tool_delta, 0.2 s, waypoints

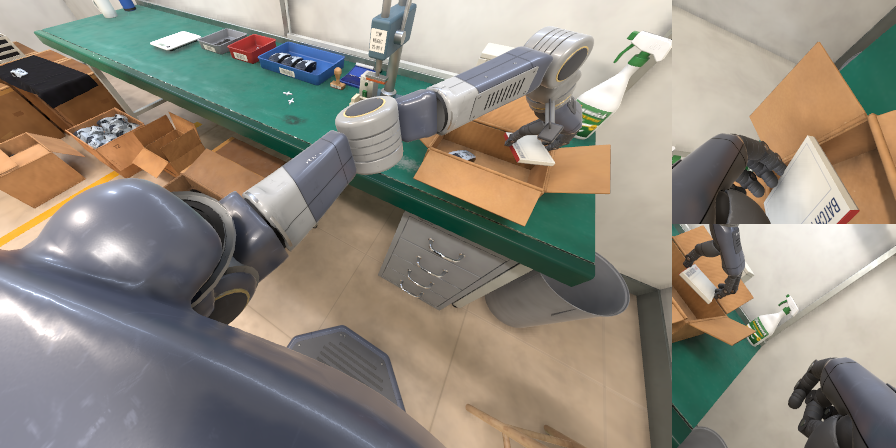R 524 268 87, 41 86 29, 29 -42 86, 28, tips 16 17 106, 16 76 108, 6 44 74, -10 40 66, -21 39 59. L 458 338 452, 10 91 40, -98 3 17, 69, tips 15 -5 124, 21 -91 125, 5 -86 125, -12 -83 121, -27 -85 109. Camera 480, 0 83 55, 100 0 0

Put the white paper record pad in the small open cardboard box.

R500500500500500500499t500500500i500500500m500500500r500500500l500500500 L500500502502499503485t501486500i499511500m500503500r500500500
